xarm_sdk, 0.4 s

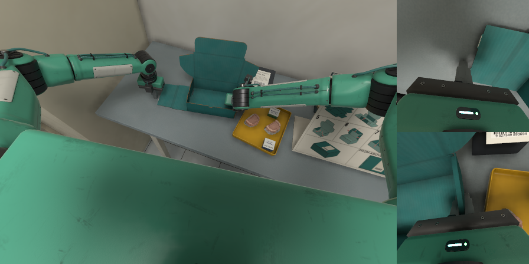R 637 -59 30, 55 1 -83, 2 -100 0, 9. L 606 345 12, 0 3 -100, 6 -100 -3, 0. Base. Camera 115 14 687, 44 10 -89, 21 -98 0
right.set_servo_cartesian([637.1, -59.1, 29.8, -179.7, -33.6, 0.9])
right.set_gripper_position(68)
left.set_servo_cartesian([605.8, 345.4, 12.3, -178.2, -0.2, 3.2])
left.set_gripper_position(0)
base.move(0.0, 0.0, 0.0)

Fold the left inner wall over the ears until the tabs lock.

right.set_servo_cartesian([636.6, -59.1, 23.9, -179.9, -34.6, 0.9])
right.set_gripper_position(0)
left.set_servo_cartesian([623.3, 344.8, 12.0, -178.3, 0.0, 1.3])
left.set_gripper_position(1)
base.move(0.0, 0.1, 0.0)
